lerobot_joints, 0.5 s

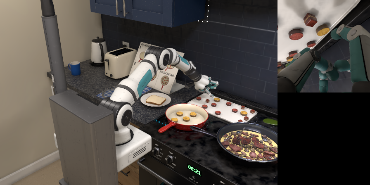R joints -11 61 60 -47 33 71, 894 62 77, 60 -29 -75, 68 -32 66, 39, tips 0 28 100, 33 -11 147, 16 22 108, -16 22 108, -33 -11 147. Torso joints 751. Base. Camera -538 -758 872, 62 64 -44, 71 -70 -2
{"j1.pos": -11.1, "j2.pos": 60.9, "j3.pos": 59.8, "j4.pos": -47.0, "j5.pos": 33.1, "j6.pos": 70.9, "grip.pos": 25, "thumb_x.pos": 0.0, "thumb_y.pos": 28.1, "thumb_z.pos": 100.3, "index_x.pos": 33.1, "index_y.pos": -10.7, "index_z.pos": 146.6, "middle_x.pos": 16.1, "middle_y.pos": 22.0, "middle_z.pos": 108.1, "ring_x.pos": -16.0, "ring_y.pos": 22.0, "ring_z.pos": 108.1, "little_x.pos": -33.1, "little_y.pos": -10.9, "little_z.pos": 146.6, "t1.pos": 751.0, "forward.pos": 0.0, "left.pos": 0.0, "turn_left.pos": 0.0}

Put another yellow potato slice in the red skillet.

{"j1.pos": -11.0, "j2.pos": 65.6, "j3.pos": 53.9, "j4.pos": -50.1, "j5.pos": 32.5, "j6.pos": 72.6, "grip.pos": 25, "thumb_x.pos": 0.0, "thumb_y.pos": 28.1, "thumb_z.pos": 100.3, "index_x.pos": 33.3, "index_y.pos": -10.4, "index_z.pos": 146.7, "middle_x.pos": 16.0, "middle_y.pos": 21.2, "middle_z.pos": 109.0, "ring_x.pos": -15.4, "ring_y.pos": 22.2, "ring_z.pos": 108.7, "little_x.pos": -33.4, "little_y.pos": -10.4, "little_z.pos": 147.0, "t1.pos": 751.0, "forward.pos": 0.0, "left.pos": 0.0, "turn_left.pos": 0.0}
